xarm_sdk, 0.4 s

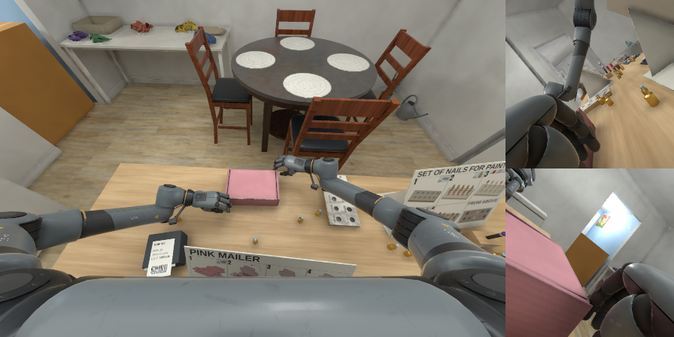R 586 -128 52, 20 46 -86, 37 78 50, 21, tips 17 28 124, 25 65 124, 6 65 124, -14 65 121. L 391 121 51, 1 -51 -86, -3 86 -51, 20, tips 17 -29 124, 25 -65 125, 6 -65 124, -14 -65 121. Base. Head 0 54. Camera 123 0 722, 58 0 -81, 0 -100 0
right.set_servo_cartesian([585.8, -127.7, 52.2, 149.9, -0.5, 155.0])
right.set_gripper_position(183)
right.move_thumb(16.7, 28.1, 123.8)
right.move_index(25.2, 65.4, 124.4)
right.move_middle(5.6, 65.1, 124.1)
right.move_ring(-14.2, 65.0, 121.2)
left.set_servo_cartesian([390.8, 120.8, 51.3, -149.5, -0.2, -178.0])
left.set_gripper_position(174)
left.move_thumb(16.8, -28.8, 123.9)
left.move_index(25.1, -64.8, 124.6)
left.move_middle(5.6, -65.0, 124.4)
left.move_ring(-14.2, -65.2, 120.8)
base.move(0.0, 0.0, 0.0)
head.move(0.0, 54.5)

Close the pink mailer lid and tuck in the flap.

right.set_servo_cartesian([582.9, -127.7, 54.2, 149.9, -0.5, 155.0])
right.set_gripper_position(182)
right.move_thumb(16.7, 28.2, 123.0)
right.move_index(25.5, 64.5, 124.2)
right.move_middle(5.6, 65.1, 124.0)
right.move_ring(-14.5, 64.9, 121.2)
left.set_servo_cartesian([389.9, 121.8, 52.3, -149.5, -0.2, -178.0])
left.set_gripper_position(180)
left.move_thumb(16.8, -28.6, 123.9)
left.move_index(25.2, -65.7, 124.4)
left.move_ring(-13.9, -65.3, 120.8)
head.move(0.0, 54.4)
